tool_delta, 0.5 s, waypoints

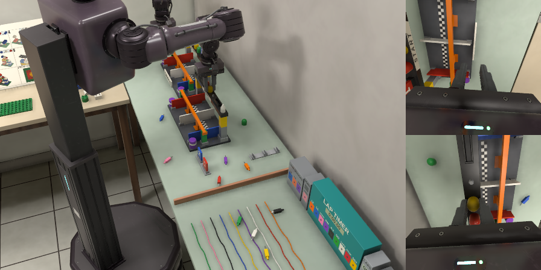R 0 1015 1514, 0 100 0, -94 0 -33, 22. L -206 992 1852, 0 100 0, -95 0 -32, 25. Base. Camera 1963, -2 64 77, 100 3 0

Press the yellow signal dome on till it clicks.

R501500490500500500515 L500500499500500500500 B500500500
